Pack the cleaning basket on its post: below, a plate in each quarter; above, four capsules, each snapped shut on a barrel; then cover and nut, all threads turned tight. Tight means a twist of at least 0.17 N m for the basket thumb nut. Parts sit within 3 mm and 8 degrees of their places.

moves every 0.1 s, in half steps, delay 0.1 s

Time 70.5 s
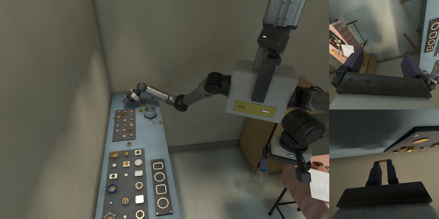C537 R419719558426555461548501412016e526713550 L586637348500600500407500536094e663603375

R601502464498464500500
R594502466498466500500
R584500471498470500500
R557500480500478500500
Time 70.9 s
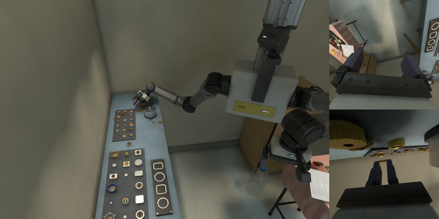C537 R440719550438555443568500427016e541718553 L586637348500600500407500536094e663603375

R531500488500486500500
R512500495
hold
hold
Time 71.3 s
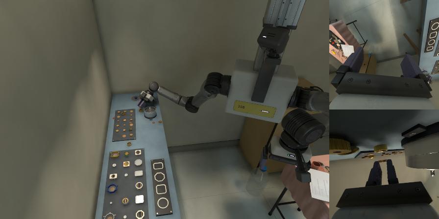C537 R446719548443555438574500433016e547719554 L586637348500600500407500536094e663603375

hold
R500510500
R500520500498500502500
R500522500
R500518500498500500510
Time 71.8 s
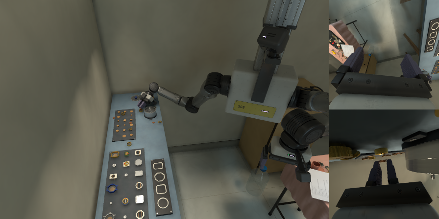C537 R446721548443554438574500433016e547720553 L586637348500600500407500536094e663603375

R500510500500500500500
R500504500
hold
R500502500500500500503
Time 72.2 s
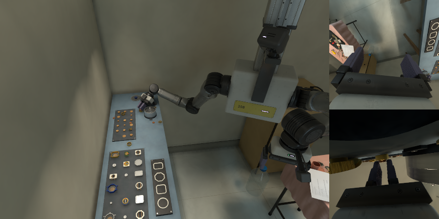C537 R446723548443553438574500433020e548720552 L586637348500600500407500536094e663603375

R500500500500500500494
hold
hold
hold
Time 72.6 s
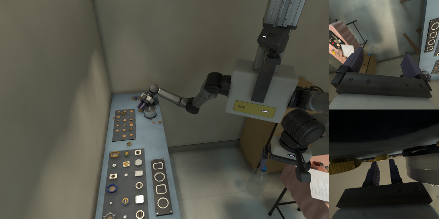C537 R446724548443553438574500433023e548720552 L586637348500600500407500536094e663603375

hold
hold
R500492500
R500482500500496498496
R502476500505482492500
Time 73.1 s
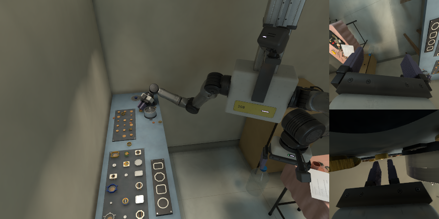C537 R447722548443553437574500433019e548720552 L586637348500600500407500536094e663603375

R506476502511464485500
R506486506517448479500
R507498512522440475500
R507502514524438475500
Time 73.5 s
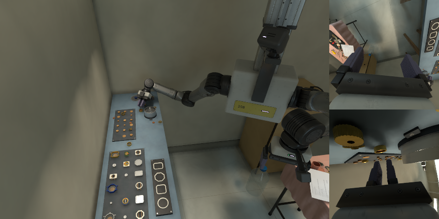C537 R448719549477568430593493463015e536706564 L586637348500600500407500536094e663603375

R509502515525438478500e433404548
R509504519529438480500e435404538
R507504522531438482500
R505502520531440484500
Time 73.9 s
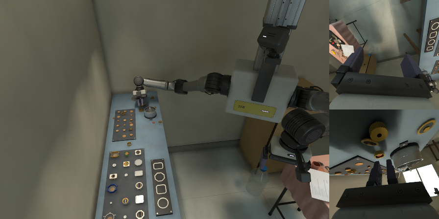C537 R450720554520582446598481507015e522687571 L586637348500600500407500536094e663603375

R503502520533440486500
R502502524537442490500
R500500526536442494500
R500500524536444496500
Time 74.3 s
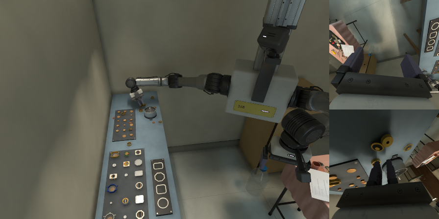C537 R450720558542588478587468538015e514678570 L586637348500600500407500536094e663603375

R496502524536446500500
R497504520534450504500
R497504514528458506500
R497506508516476503500
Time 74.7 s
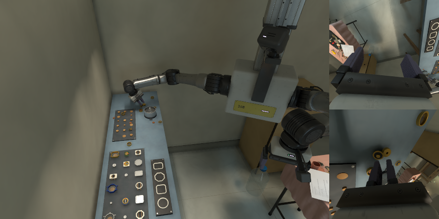C537 R450721563542589518568456559015e510670571 L586637348500600500407500536094e663603375

R498508504
hold
R500502498500500502500
hold
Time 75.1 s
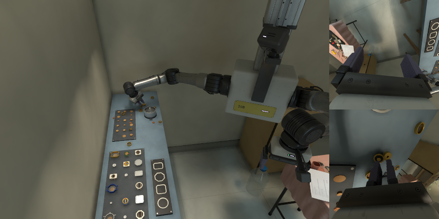C537 R449722563539588525564454562015e509668571 L586637348500600500407500536094e663603375

R502500500500500500500
hold
hold
R500514500
R500526500
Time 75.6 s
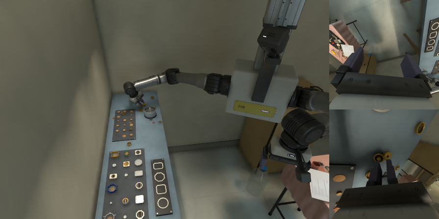C537 R449722563539588525564454562015e510669571 L586637348500600500407500536094e663603375

R500526500
R498520500500500500492
R498512500
R500506500
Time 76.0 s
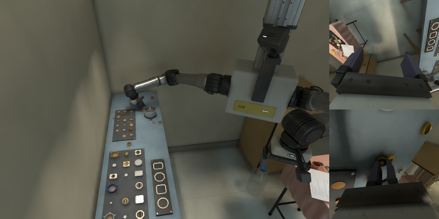C537 R449727563540588525564454562015e509670570 L586637348500600500407500536094e663603375

hold
hold
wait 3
R500498500
R500496500
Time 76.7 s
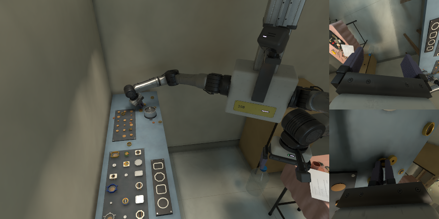C537 R449728563539588525564454562009e509671570 L586637348500600500407500536094e663603375

R500490500
R500484500
R500480498498500502500
R500478494496500506500
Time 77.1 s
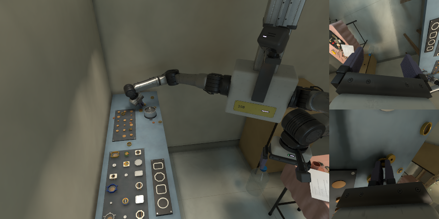C537 R449726563539588525564454562009e509670571 L586637348500600500407500536094e663603375

R501482484491498513500
R500488476487496519500
R500494468482494525500e537542510
R502498464480494529500e544558507
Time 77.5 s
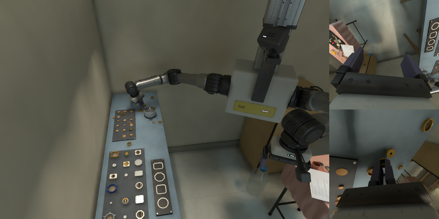C537 R449722560530593520567464565009e513671574 L586637348500600500407500536094e663603375

R502502462480494529500e542548507
R500502464480494527500e540534509
R500500470482494523500
R501500478487496517500
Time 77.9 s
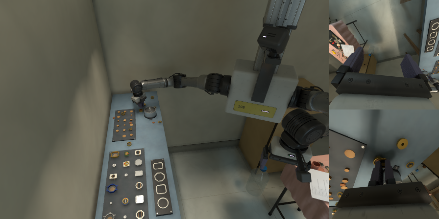C537 R450721551507600505568492572009e524682575 L586637348500600500407500536094e663603375

R501502486491498509500
R500502494496498504500
hold
hold
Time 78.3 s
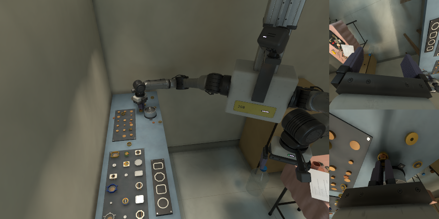C537 R450722549500600500567500574009e526684576 L586637348500600500407500536094e663603375

hold
R498510500
R498520500
R500522500
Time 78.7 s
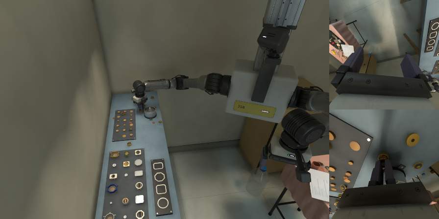C537 R449724549500600500567500574009e526685575 L586637348500600500407500536094e663603375

R500518500
R500516500
R500516500
R500518500
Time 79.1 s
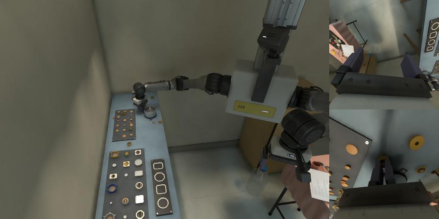C537 R449727549500600500567500574009e527686575 L586637348500600500407500536094e663603375

R502524500
R502528500
R504532500
hold
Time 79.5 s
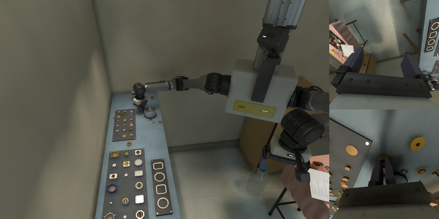C537 R449727549500600500567500574009e527686575 L586637348500600500407500536094e663603375

hold
R504512500
R504496500
R504486498
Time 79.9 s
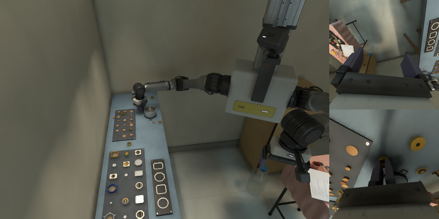C537 R449727549500600501567500574009e527686575 L586637348500600500407500536094e663603375

R502476500
R498456500
R502436496
R519426487e501476512
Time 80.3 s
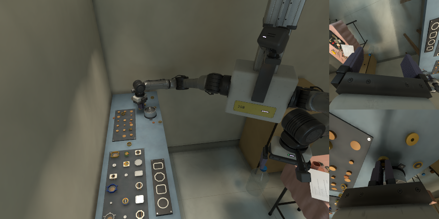C537 R450720549500600500567500574009e526685575 L586637348500600500407500536094e663603375

R538426474e509480515
R559440462e519494513
R573460451e527506510
R578482447
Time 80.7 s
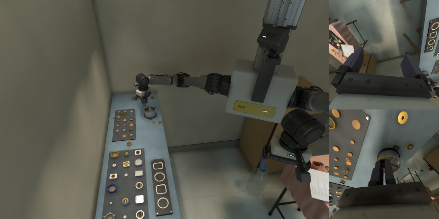C537 R459705542500600500567500574009e528681578 L586637348500600500407500536094e663603375

R571502451
R550526465
R529542480
R513540491
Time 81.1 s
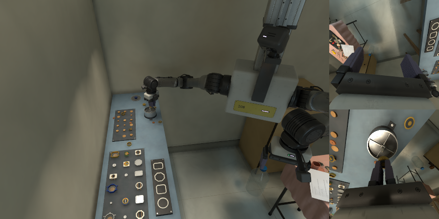C537 R472707533500600500567500574009e535685579 L586637348500600500407500536094e663603375

R504528496
R500514500
hold
hold
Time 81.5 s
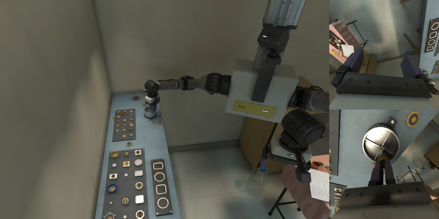C537 R473713532500600500567500574009e537688578 L586637348500600500407500536094e663603375

hold
R500512502
R500524504
R500526502
R500520502500500500504
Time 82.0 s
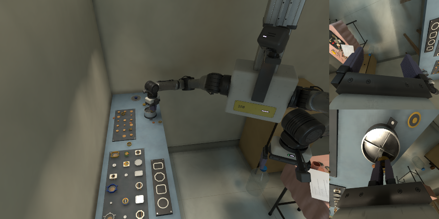C537 R473716533500600500567500574009e538689578 L586637348500600500407500536094e663603375

R500512502
R500506500
hold
R500500500
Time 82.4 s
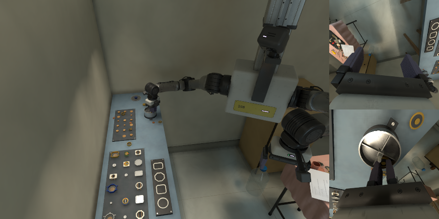C537 R473718533501600500567500574013e539689578 L586637348500600500407500536094e663603375

hold
hold
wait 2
R500490498500498500500
R500482496500492500512
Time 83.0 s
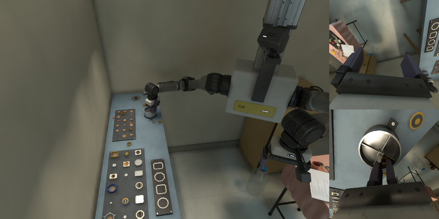C537 R473718533501600500567500574013e539689578 L586637348500600500407500536094e663603375

R499484486500468500500
R500492474500444500500
R501498460500432500500
R503500450500426500500
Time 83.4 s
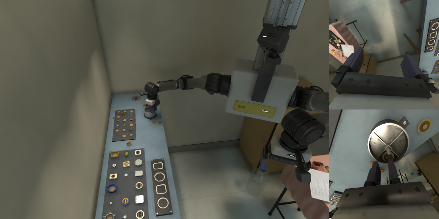C537 R473715527500600500536500593025e534685579 L586637348500600500407500536094e663603375

R503500448500424500500
R501504452498428500500e467490490
R500522464498436500500e481512485
R502540476500448500500e493516488
